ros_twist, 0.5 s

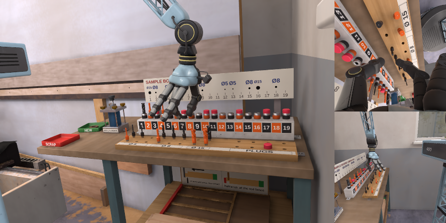R 465 -477 123, 9 15 -98, -75 66 3, 28, tips 0 -27 175, 30 124 158, 0 25 178, -30 125 157. Base. Camera -398 -556 311, 97 16 -20, 14 -98 -10

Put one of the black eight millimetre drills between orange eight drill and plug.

twist: {linear: {x: -0.011, y: 0.008, z: -0.034}, angular: {x: 0.01, y: 0.00, z: 0.02}}
gripper: {position: 0.029}
thumb: {thumb_x: 0.000, thumb_y: 0.000, thumb_z: 0.000}
index: {index_x: 0.000, index_y: 0.000, index_z: 0.000}
middle: {middle_x: 0.000, middle_y: 0.000, middle_z: 0.000}
ring: {ring_x: 0.000, ring_y: 0.000, ring_z: 0.000}
cmd_vel: {linear: {x: 0.000, y: 0.000}, angular: {z: 0.000}}
